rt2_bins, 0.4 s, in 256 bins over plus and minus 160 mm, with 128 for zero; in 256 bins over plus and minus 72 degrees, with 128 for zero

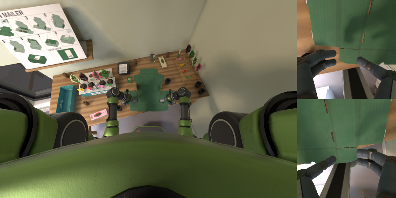R 379 -161 54, 0 10 -99, 0 -99 -10, 44, tips 0 -31 129, 12 30 131, -12 30 130. L 379 157 55, 0 -10 -99, 0 -99 10, 44, tips 0 31 129, 12 -30 131, -12 -30 131. Base. Head 0 69. Camera 87 0 910, 36 0 -93, 0 -100 0

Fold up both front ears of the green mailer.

0 118 126 114 128 128 128 166 128 128 128 128 128 128 128 128 128 118 130 114 129 129 128 166 128 128 128 128 128 128 128 128 128 128 128 128 128 128
